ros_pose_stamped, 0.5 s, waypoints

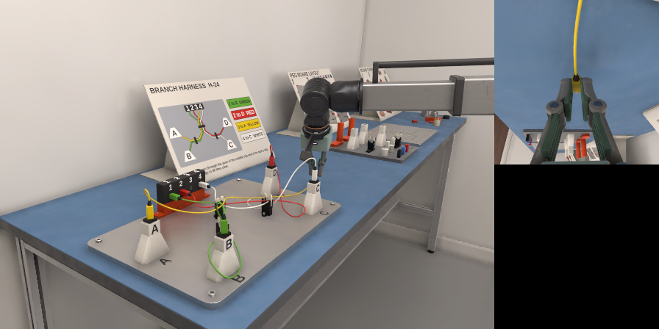R 826 152 56, 12 -40 -91, 97 24 3, 10. Base. Camera 391 1113 383, 54 -79 -29, -82 -57 2
pose: {position: {x: 0.8257, y: 0.1524, z: 0.0557}, orientation: {x: 0.606, y: 0.766, z: -0.122, w: 0.175}}
gripper: {position: 0.0098}
base: {forward: 0.0000, left: 0.0000, turn_left: 0.000}

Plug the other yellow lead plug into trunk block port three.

pose: {position: {x: 0.8388, y: 0.2996, z: 0.2094}, orientation: {x: 0.629, y: 0.738, z: 0.193, w: 0.152}}
gripper: {position: 0.0000}
base: {forward: 0.0001, left: 0.0000, turn_left: 0.000}
